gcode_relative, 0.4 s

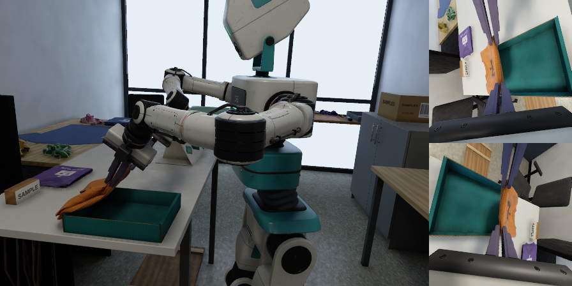R 487 -13 154, 58 12 -80, 80 -24 55, 7. L 526 121 153, 43 -41 -81, -81 23 -54, 6. Base. Camera 377 981 480, -16 -96 -24, -99 15 4

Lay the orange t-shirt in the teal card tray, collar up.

T1 G91 G1 X-18.9 Y9.2 Z-12.1 A0.0 B0.5 C0.5 S6.6
T2 G91 G1 X-19.5 Y9.2 Z-11.9 A0.1 B0.6 C0.5 S4.2
